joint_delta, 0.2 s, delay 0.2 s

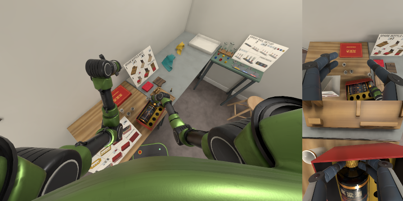R joints -7 9 69 37 -50 120, 552 -108 844, 3 3 -100, -65 -76 -4, 27, tips 0 -25 145, 12 19 146, -12 19 146. L joints -10 19 133 6 -101 129, 576 179 1297, 45 35 -82, 61 -80 0, 70, tips 0 44 145, 12 -43 146, -12 -42 147. Torso joints 796. Base. Camera 98 -8 1783, 47 -6 -88, -13 -99 0

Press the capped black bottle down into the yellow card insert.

R518480516562511447484t500505499i500496499m500497499 L500500500500500500501t500500500i500500500m500500500 B500500500
